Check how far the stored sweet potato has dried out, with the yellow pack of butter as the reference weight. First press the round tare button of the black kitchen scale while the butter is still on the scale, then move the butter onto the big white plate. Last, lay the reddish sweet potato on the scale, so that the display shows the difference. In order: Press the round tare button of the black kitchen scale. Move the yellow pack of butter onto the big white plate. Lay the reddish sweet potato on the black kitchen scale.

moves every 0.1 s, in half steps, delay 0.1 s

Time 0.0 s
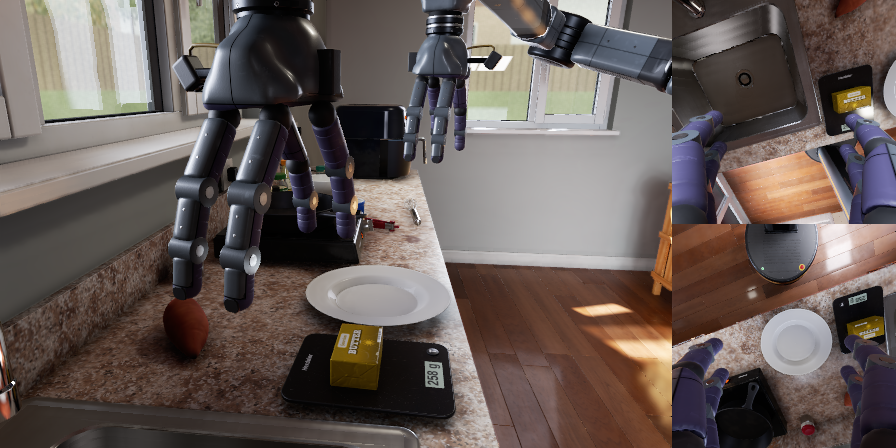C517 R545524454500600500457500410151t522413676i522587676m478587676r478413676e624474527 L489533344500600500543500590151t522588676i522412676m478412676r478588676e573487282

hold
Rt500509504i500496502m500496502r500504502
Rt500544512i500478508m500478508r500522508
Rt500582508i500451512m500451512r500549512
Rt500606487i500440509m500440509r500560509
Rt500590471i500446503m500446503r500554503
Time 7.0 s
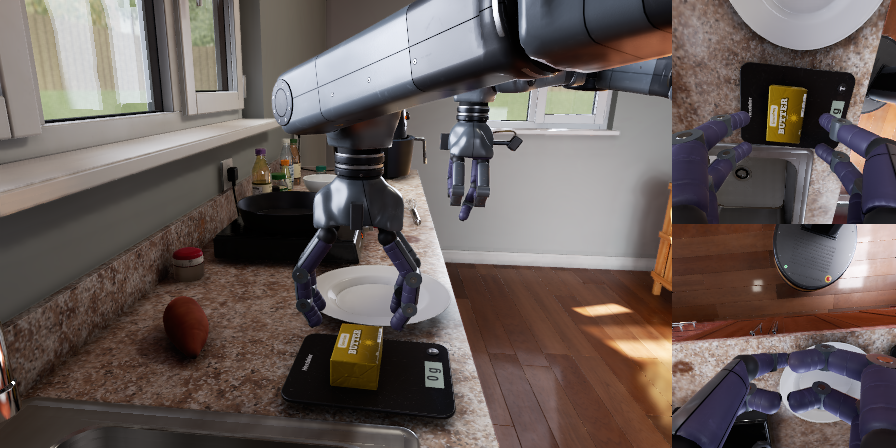C517 R567559481499600499483499401000t500500676i522514630m478513630r478487630e658489545 L508571392500600500599500488087t522554676i522447676m478447676r478553676e556483301

R516494540e534500506 L502502502
R508498520e514502502 L500500498502500500500
hold
hold
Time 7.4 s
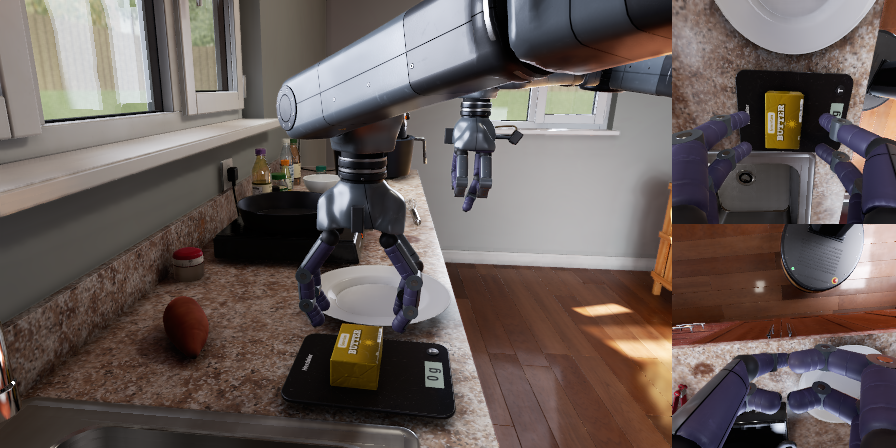C517 R570558489500600499483499401000t500500676i522514630m478513630r478487630e663489546 L509572393500600500599500485087t522554676i522447676m478447676r478553676e556483300

hold
L498518500500502500500t500496500i500504500m500504500r500496500
R500498500 L498538500500504500500t500495500i500505500m500505500r500495500
L498550500500504500500t500495500i500505500m500505500r500495500e492524506
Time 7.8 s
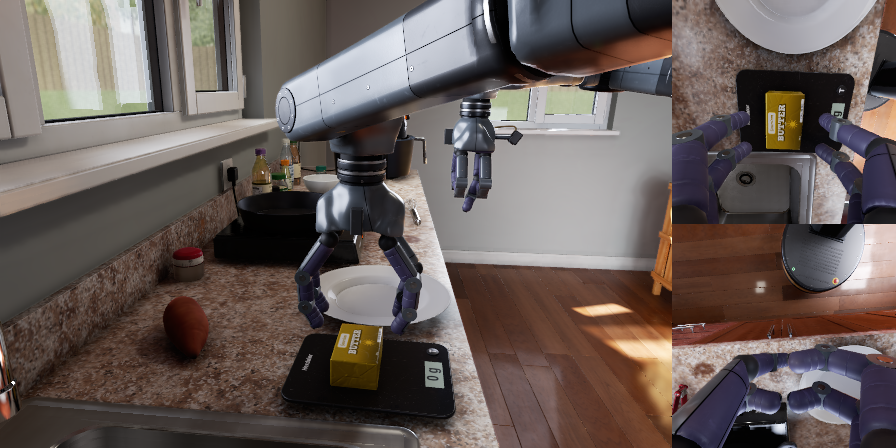C517 R570558489500600500483500401000t500500676i522514630m478513630r478487630e663489546 L509574393500600500599500485086t522553676i522447676m478447676r478553676e556483301

L496554500t500499500i500502500m500502500r500498500e492532504
L498548498500502500500t500495500i500508500m500508500r500492500e494520504
L500534498t500498500i500503500m500503500r500497500
L500516500t500493499i500509499m500509499r500491499
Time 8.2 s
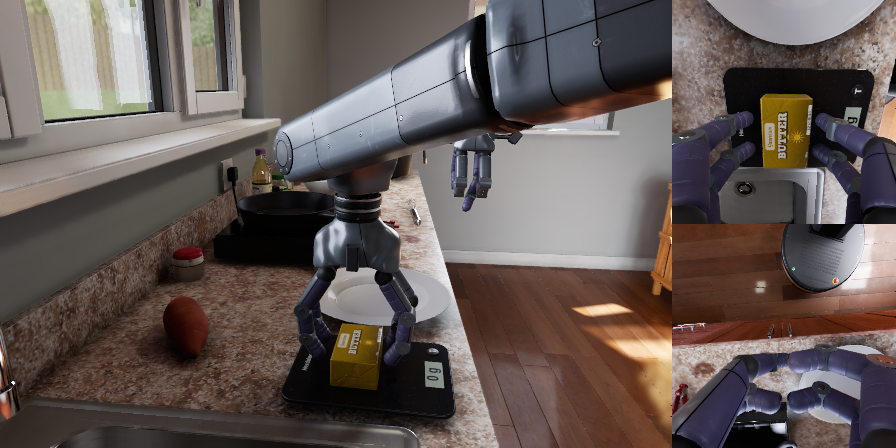C517 R570558489500600500483500401000t500500676i522514630m478513630r478487630e663489545 L508586393501600500598499482073t522547676i522454676m478454676r478546676e553488302

L502504500t500501500i500498500m500498500r500502500
hold
Lt500496500i500504500m500504500r500501500
Lt500495500i500505500m500505500r500500501
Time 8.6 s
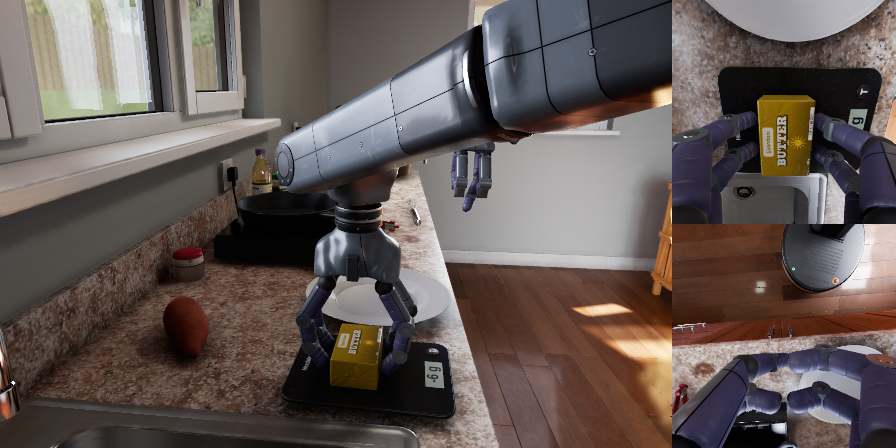C517 R570558489500600500483500401000t500500676i522514630m478513630r478487630e663489545 L508587393500600500598500482071t522546676i522455676m478455676r478545676e553489302

Lt500495500r500500501
Lt500499500i500505500m500505500r500501500
Lt500501500i500505500m500505500
Lt500501500i500505500m500505500r500500499
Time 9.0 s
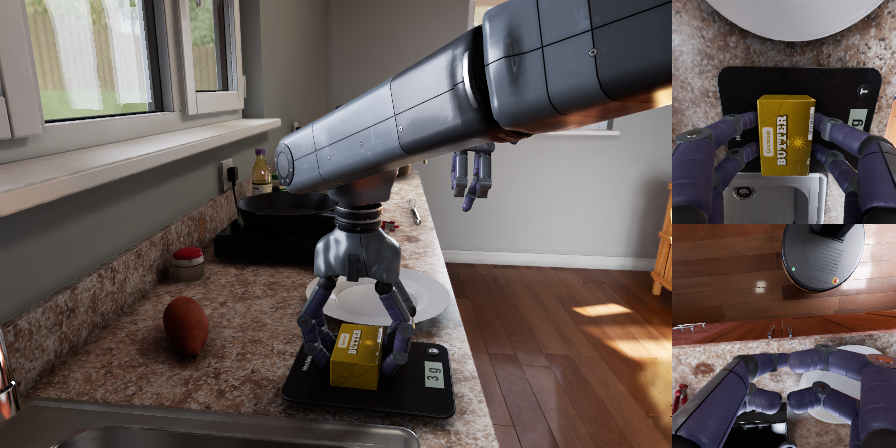C517 R570558489500600500483500401000t500500676i522514630m478513630r478487630e663489545 L508587393500600500598500482061t522542676i522462676m478462676r478545676e553489302

Li500499500m500500501
Lt500495499i500504499m500504499r500494499
Lt500490499i500510498m500510498r500488499
Lt500487498i500516497m500515496r500484498
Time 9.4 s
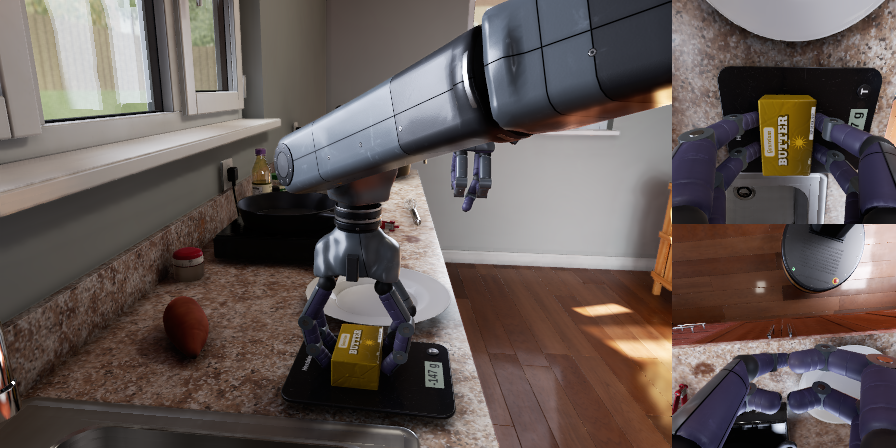C517 R570558489500600500483500401000t500500676i522514630m478513630r478487630e663489545 L508587393500600500598500482059t522541676i522463676m478464676r478543675e553489302

L500496502t500489498
L500482504m500515497
L502464508r500488498
L502458510m500514497
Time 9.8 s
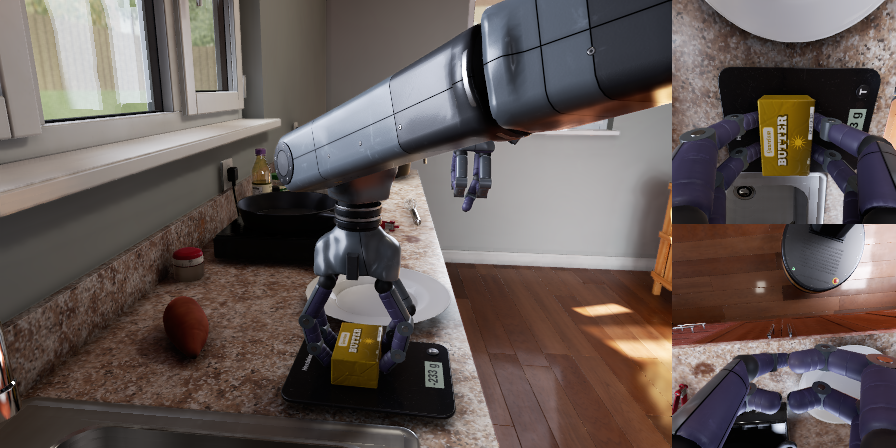C517 R570558489500600500483500401000t500500676i522514630m478513630r478487630e663489545 L508586393500600500598500482056t522540676i522464676m478465675r478541675e553488302

R502500500 L502460508
L502474504
hold
hold
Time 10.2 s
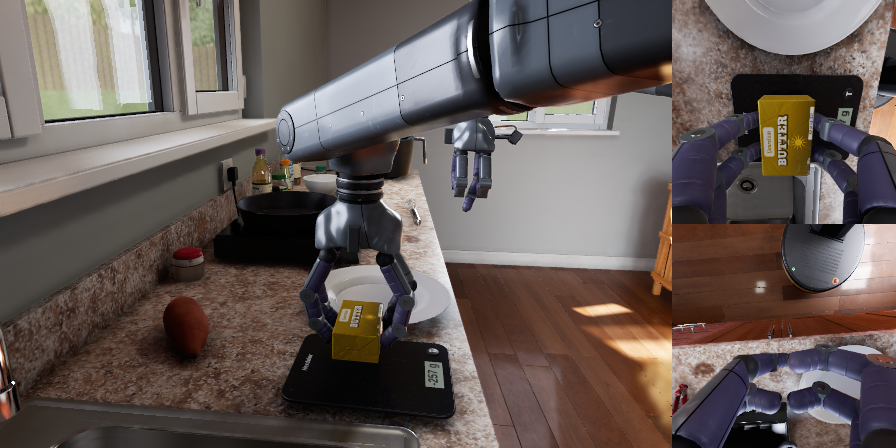C517 R570558489500600500483500401000t500500676i522514630m478513630r478487630e663489545 L509578394500600500598500482056t522540676i522465676m478466676r478541675e554487302

L504498520
L510498542
L514496566e472486548
L518496586e466482564
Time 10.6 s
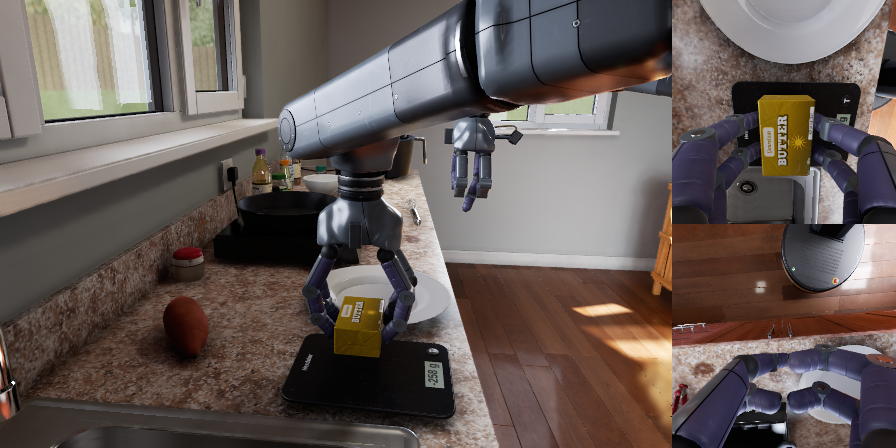C517 R570558488500600500483500401000t500500676i522514630m478513630r478487630e663489545 L509578399500600500598500482056t522540676i522465676m478466676r478541675e552486305

L520496596e464486576
L522496598e466490582
L520496596e472492578
L520496596e476496580
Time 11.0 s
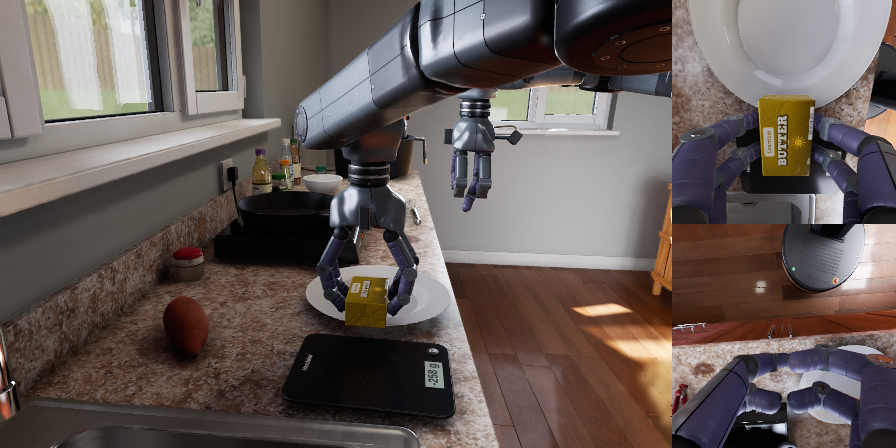C517 R570558489500600500483500401000t500500676i522514630m478513630r478487630e663489545 L514578422500600499598499483056t522540676i522465676m478466676r478541675e542483327

L520496598e480498584
L522498596e484500586
L522514590e488510582
L516530580e492516576
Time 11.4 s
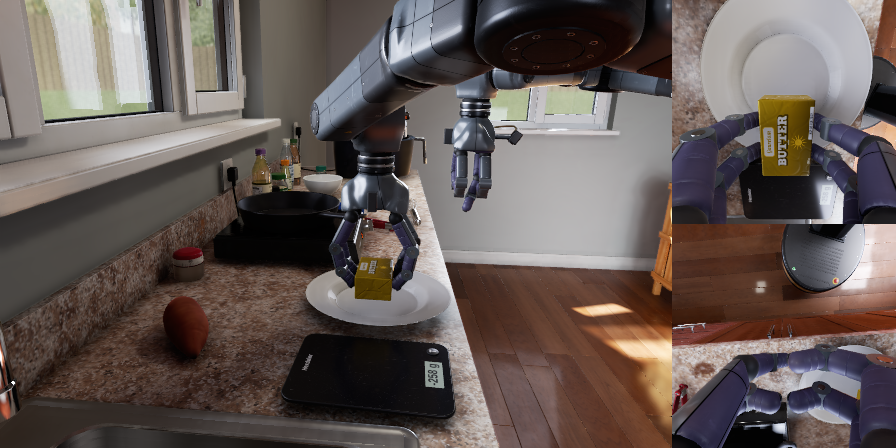C517 R570558489500600500483500401000t500500676i522514630m478513630r478487630e663489545 L518578441501600499598499482056t522540676i522465676m478466676r478541675e539483342

L510546550e496518552
L504548522
L502538504
L500524498t500492499i500511498m500510498r500491499
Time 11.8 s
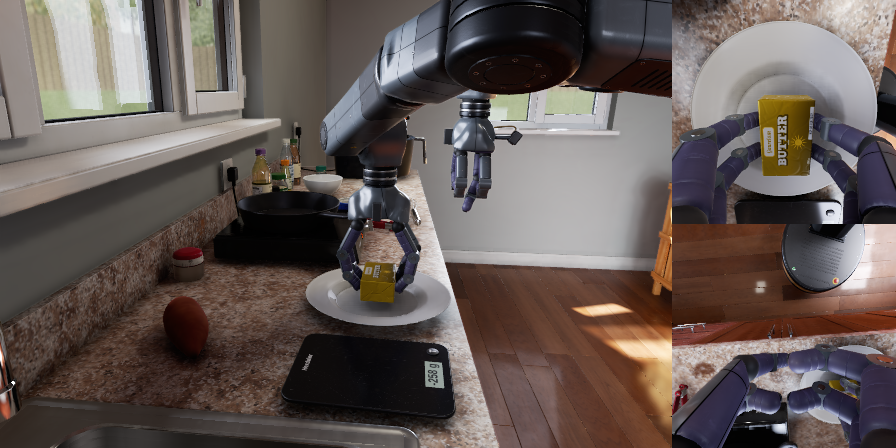C517 R570558489500600500483500401000t500500676i522514630m478513630r478487630e663489545 L521587454501600499598499482056t522540676i522465676m478466676r478541675e538487355

L500512496t500497499i500504499m500503499r500497499
Lt500501500i500499500m500499500r500501500
Lt500502500i500498500m500498500r500502500
Lt500503500i500497500m500497500r500503500
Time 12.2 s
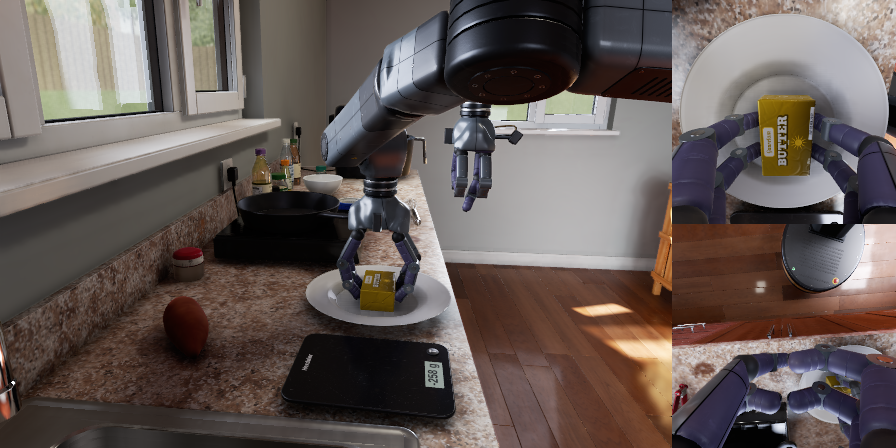C517 R570558489500600500483500401000t500500676i522514630m478513630r478487630e663489545 L521590454500600500598500482058t522541676i522463676m478464676r478542675e538488355

Lt500504500i500496500m500496500r500504500
Lt500507500i500490500m500489500r500507500
Lt500504500r500504500
Lr500501500
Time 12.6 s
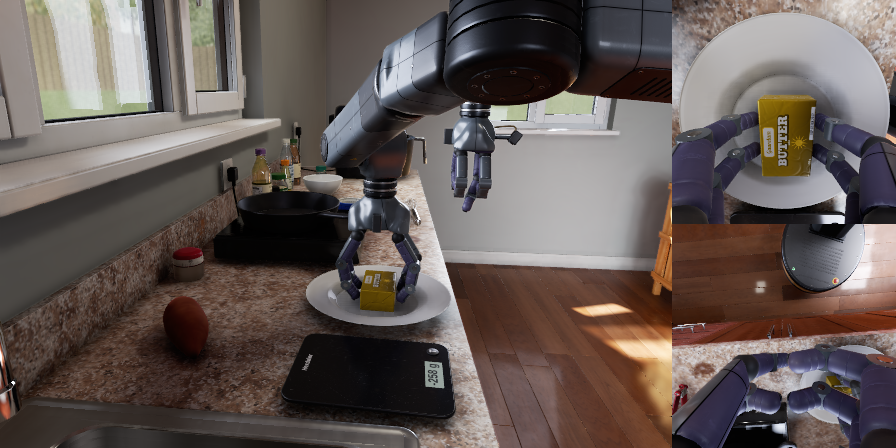C517 R570558489500600500483500401000t500500676i522514630m478513630r478487630e663489545 L521590453500600500598500482071t522547676i522456676m478457676r478548675e537488355

hold
hold
hold
L500478500t500506500i500494500m500494500r500506500
L500454500
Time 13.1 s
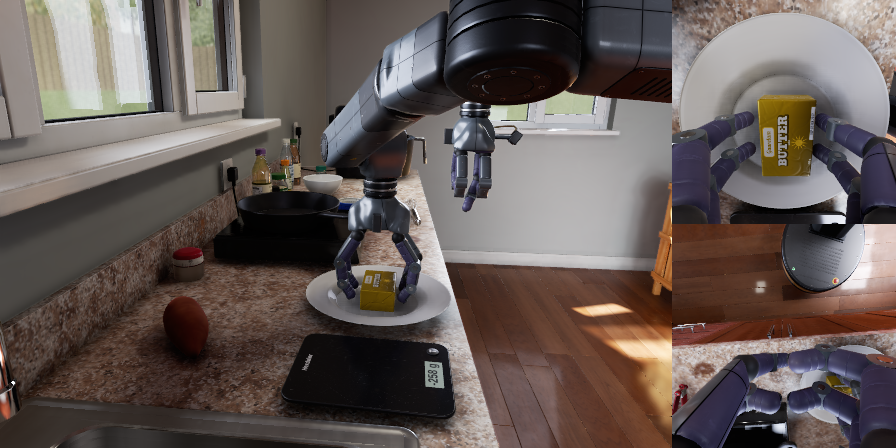C517 R570558489500600500483500401000t500500676i522514630m478513630r478487630e663489545 L521590453500600500598500482076t522548676i522453676m478452676r478548675e537488355

L496426498502494502500
L490410492506486502500
L466414480508480502500
L442432466510478502500
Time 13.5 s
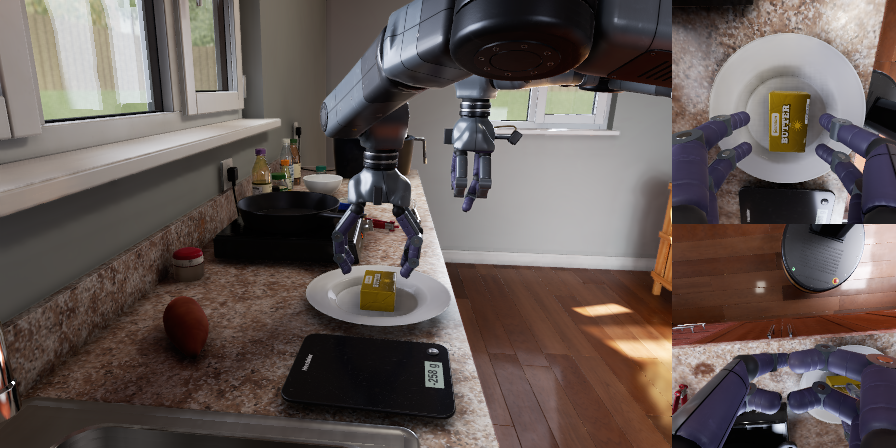C517 R570558489500600500483500401000t500500676i522514630m478513630r478487630e663489545 L518573453499600503599502490087t522554676i522447676m478447676r478553675e539481347

L420464456510478502500e506492452
L408490450508480502500e506500456
L406502450508482502500
L406502450508482504500
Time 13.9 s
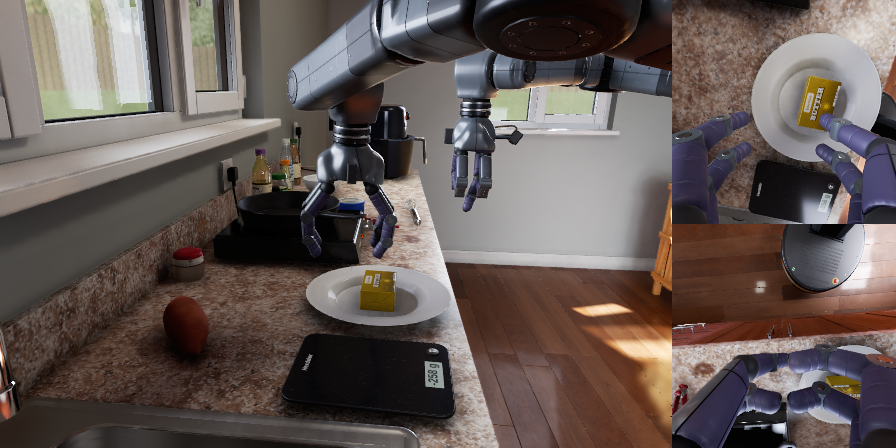C517 R570558489500600500483500401000t500500676i522514630m478513630r478487630e663489545 L503566444496599509600504504087t522554676i522447676m478447676r478554675e540480339

L406504448508480504500
L408504448508480504500
L408504448508482504500
L406502450508482504500
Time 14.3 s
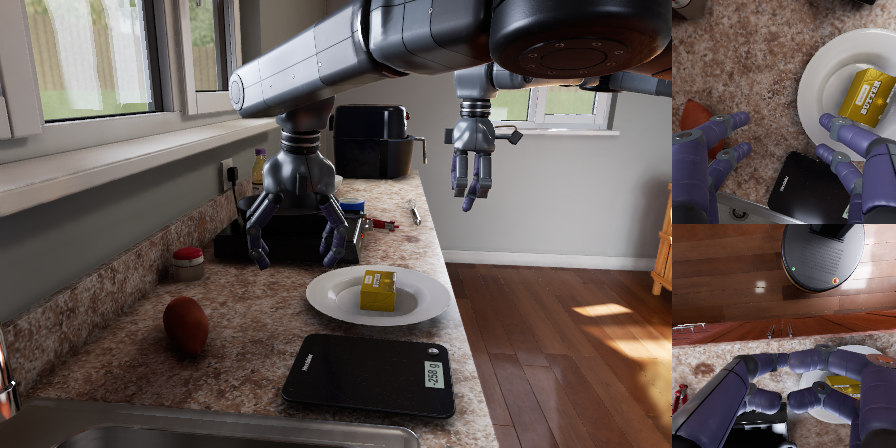C517 R570558489500600500483500401000t500500676i522514630m478513630r478487630e663489545 L479566431492598515598505521087t522554676i522447676m478447676r478554675e540485332

L406504450508482504500e500508496
L408502450508482504500
L410502450508482504500
L414504454508482504500
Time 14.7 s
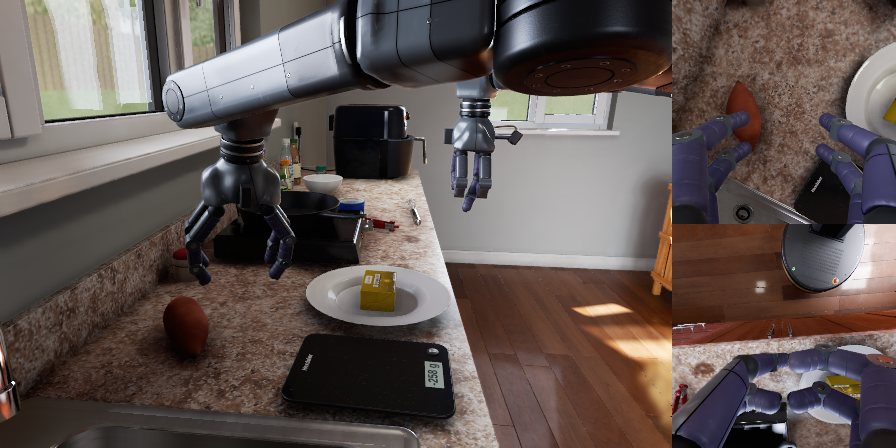C517 R570558489500600500483500401000t500500676i522514630m478513630r478487630e663489545 L458567420488597520594505535087t522554676i522447676m478447676r478554675e540489332

L434502464506486504500
L458502478504490504500
L480500490
hold
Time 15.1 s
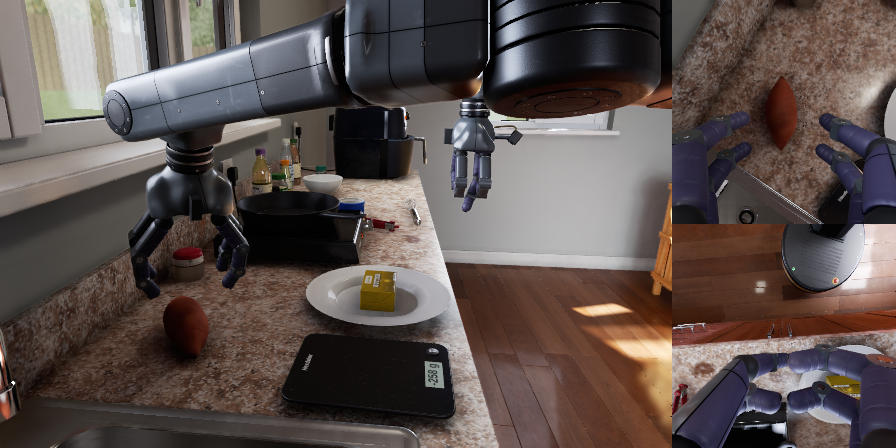C517 R570558489500600500483500401000t500500676i522514630m478513630r478487630e663489545 L445568413484596523590504544087t522554676i522447676m478447676r478554675e539491334

L500498500
hold
L498502500t500496500i500504500m500504500r500495500
L498516504t500495500i500505500m500505500
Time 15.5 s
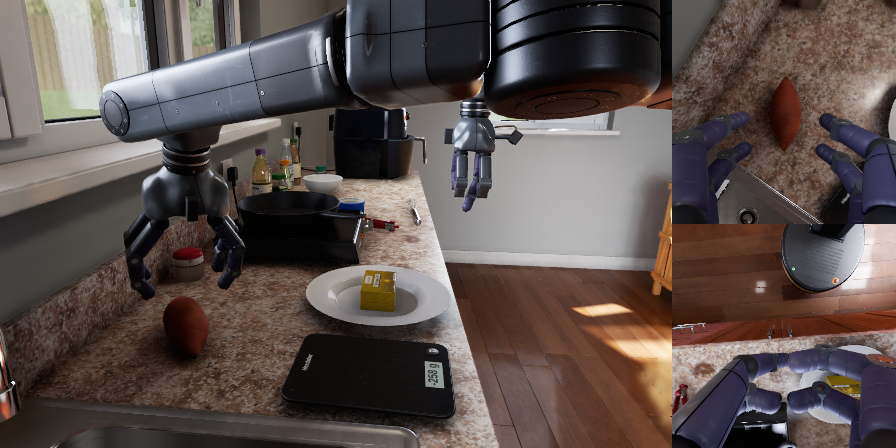C517 R570558489500600500483500401000t500500676i522514630m478513630r478487630e663489545 L444568413483596523590505544087t522554676i522447676m478447676r478553675e539491334

L496534508t500495500i500505500m500505500r500494500
L494554512t500499500i500501500m500501500r500499500
L492570516500502500500t500496500i500507500m500507500r500493500
L490566514t500497500i500503500m500503500r500498500
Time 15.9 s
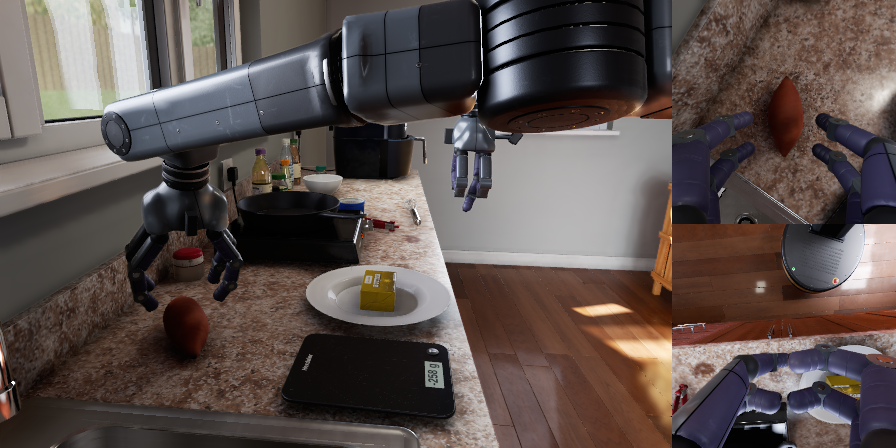C517 R570558489500600500483500401000t500500676i522514630m478513630r478487630e663489545 L443577415484596523590505544078t522549676i522451676m478451676r478548675e538497339

L492552510t500494500i500508500m500508500r500492500
L494538508t500499500i500499500m500499500r500501500
L498528506t500501500
L498514504
